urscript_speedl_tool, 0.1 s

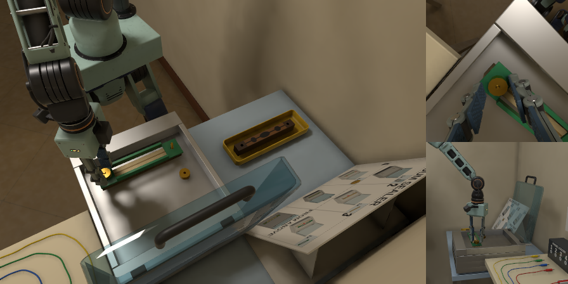R -231 637 371, 1 100 1, 3 -1 100, 37. Base. Camera 805, 3 81 58, 100 -4 0

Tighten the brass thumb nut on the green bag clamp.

speedl(in_tool([0.000, 0.000, 0.000, 0.08, -0.01, -2.23]), a=5)
rq_move(194)
set_base([0.000, 0.000, 0.00])
